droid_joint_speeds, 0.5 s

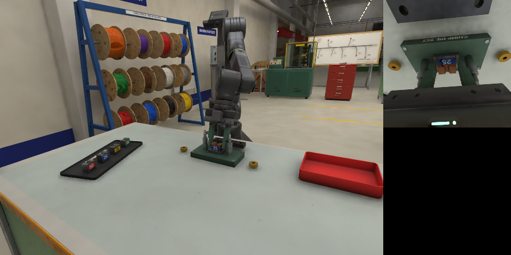R joints 7 26 92 -14 46 40, 554 -167 970, 26 -21 -94, 62 79 0, 44. Torso joints 391. Base. Camera 1241 -298 1257, -95 6 -30, 8 100 -5

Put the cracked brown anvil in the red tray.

[0.00, 0.00, 0.00, 0.00, 0.01, 0.00, 0.77, 0.000, 0.000, 0.000, 0.000]
